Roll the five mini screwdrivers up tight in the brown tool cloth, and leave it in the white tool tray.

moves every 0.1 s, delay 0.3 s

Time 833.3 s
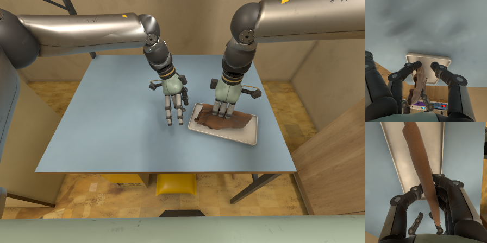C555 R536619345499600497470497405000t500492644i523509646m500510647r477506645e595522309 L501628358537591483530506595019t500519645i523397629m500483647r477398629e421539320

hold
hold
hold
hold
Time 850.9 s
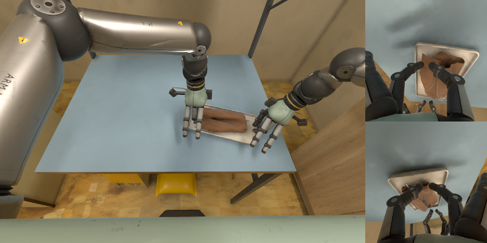C555 R570632335461592502470490405012t500484645i523603629m500514647r477602630e635541273 L514632346510598483529513595009t500514645i523398629m500488646r477397629e446536322

Rr500502498
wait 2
L499501499
L500503498500501500500
L501504498
L501504498
L501505498500500501500
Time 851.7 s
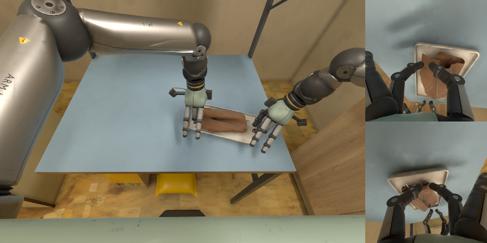C555 R570632336461592502470490405012t500484645i523602629m500514647r477601631e635541273 L514632346510598483529514595009t500514645i523398629m500488646r477397629e446536322

L500505498
L500504498
L499503499
L499503499
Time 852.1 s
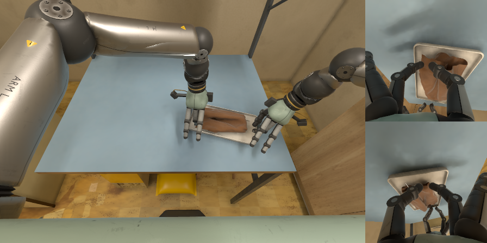C555 R570632336461592502470490405012t500484645i523602629m500514647r477601631e635541273 L515635345509598483530514594009t500514645i523398629m500488646r477397629e448537322

L499503499
L500503499
L500503499
L499504499
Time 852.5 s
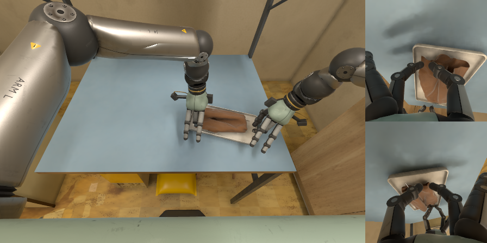C555 R570632336461592502470490405012t500484645i523602629m500514647r477601631e635541273 L515637345509598483530514594009t500514645i523398629m500488646r477397629e448538322

L499503499
hold
L499499499
hold
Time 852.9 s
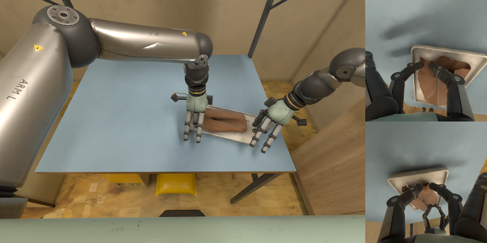C555 R570632336461592502470490405012t500484645i523602629m500514647r477601631e635541273 L515638345509598483530514594009t500514645i523398629m500488646r477397629e449540322

hold
Lt500500501
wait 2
L499498498
L499496498
L501496497501500499500
L503498495
L502501496501500499500
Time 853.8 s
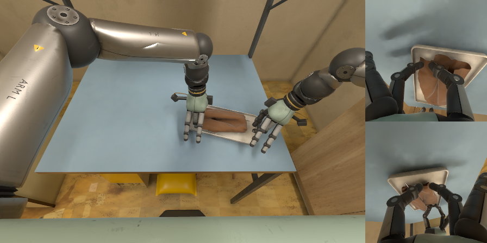C555 R570632336461592502470490405012t500484645i523602629m500514647r477601631e635541273 L515638345509598483530514594008t500514645i523398629m500488646r477397629e449540322

L500503498
hold
hold
Lt500500499
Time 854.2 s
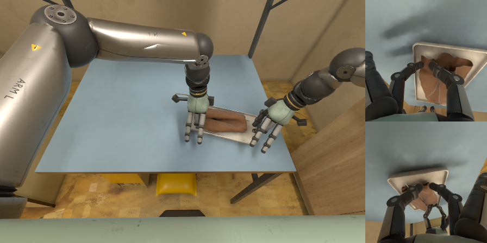C555 R570632336461592502470490405012t500484645i523602629m500514647r477601631e635541273 L517638344510598484530513595009t500514645i523398629m500488646r477397629e448539322

hold
hold
Lt500501500
hold
L498500499
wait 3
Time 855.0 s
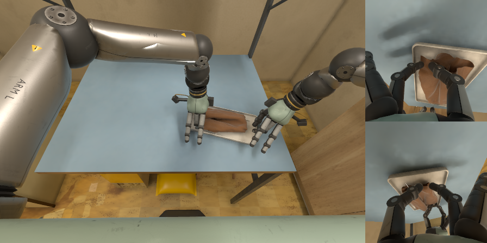C555 R570632336461592502470490405012t500484645i523602629m500514647r477601631e635541273 L516638344510598484530512595008t500514644i523398629m500488646r477397629e448540322

hold
L499500498t500501501
L499501498
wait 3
Lt500502501
hold
hold
L499502499t500497500m500503500
Lt500495500m500505500
L499501498
Lt500496501m500505500
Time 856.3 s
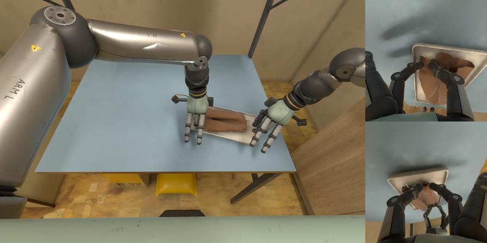C555 R570632336461592502470490405012t500484645i523602629m500514647r477601631e635541273 L516638344510598484530512595008t500514645i523398629m500488646r477397629e447540322

Lt500497501m500505500
L499501498t500496501m500505500
Lt500496500m500506499
Lt500495500m500506499
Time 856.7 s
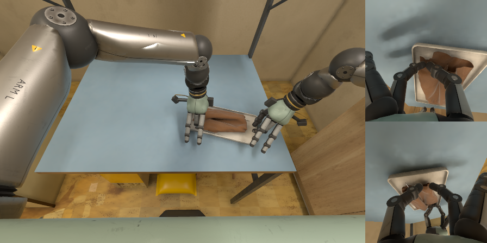C555 R570632336461592502470490405012t500484645i523602629m500514647r477601631e635541273 L516639344510598484530512595000t500508644i523398629m500492647r477397629e447540322

Lt500494497i500501501m500511495r500501501
Lt500484492i500504504m500526485r500505505
Lt500476484i500506505m500539472r500506505
Lt500474483i500506505m500542469r500506505
Li500506505r500506505
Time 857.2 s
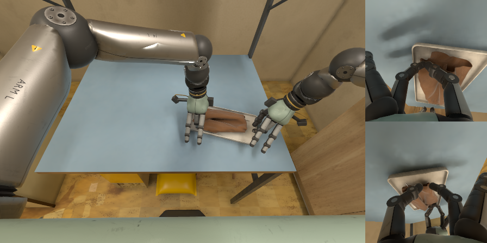C555 R570632336461592502470490405012t500484645i523602629m500514647r477601631e635541273 L516639344510598484530512595000t500505645i523398629m500493648r477397629e447540322

Li500506505r500506505
Lt500476485i500507505r500507505
hold
hold
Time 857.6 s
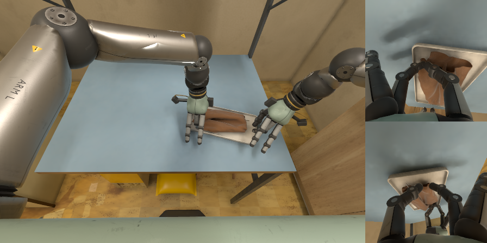C555 R570632336461592502470490405012t500484645i523602629m500514647r477601631e635541273 L516639344510598484530512595000t500504644i523404634m500494648r477404634e447540322

Li500504503r500504503
Li500505503r500505503
L499499499
L499497499i500501500r500501500
L500495500i500501500r500501500
